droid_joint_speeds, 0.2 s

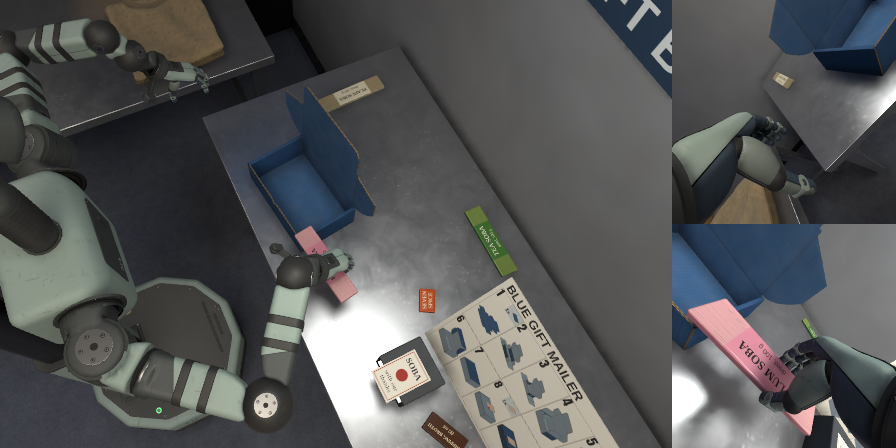R joints 87 47 97 109 71 29 -45, 529 -175 930, 0 -1 -100, 99 17 -1, 43, tips 13 12 104, 17 67 105, 3 67 105, -11 67 102. L joints 111 98 80 128 68 14 -64, 398 398 959, 0 1 -100, -100 1 0, 70, tips 13 2 104, 18 -81 106, 3 -80 106, -10 -81 102. Torso joints 732. Base. Camera 338 -501 2097, 20 33 -92, 90 -43 4

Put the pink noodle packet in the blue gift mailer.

[0.46, -0.89, -0.59, -0.38, -0.03, -0.01, 0.67, 0.65, 0.000, 0.000, 0.000, 0.000, 0.000, 0.000, 0.000, 0.000, 0.000, 0.000, 0.000, 0.000, 0.00, 0.00, 0.01, 0.01, 0.01, 0.00, 0.01, 0.13, 0.000, 0.000, 0.000, 0.000, 0.000, 0.000, 0.000, 0.000, 0.000, 0.000, 0.000, 0.000, -0.001, 0.000, 0.000, 0.00]
